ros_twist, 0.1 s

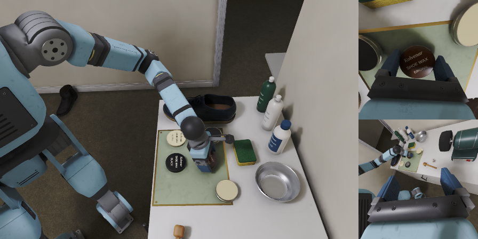R 564 -48 421, 13 88 -47, 89 -31 -34, 94. L 452 507 31, 28 15 -95, 49 -87 0, 77. Camera 718 160 781, -49 42 -77, 70 71 -6

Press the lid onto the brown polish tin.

right_twist: {linear: {x: 0.000, y: 0.000, z: 0.000}, angular: {x: 0.00, y: 0.00, z: 0.00}}
right_gripper: {position: 0.094}
left_twist: {linear: {x: 0.000, y: -0.001, z: -0.003}, angular: {x: 0.00, y: 0.00, z: 0.00}}
left_gripper: {position: 0.088}
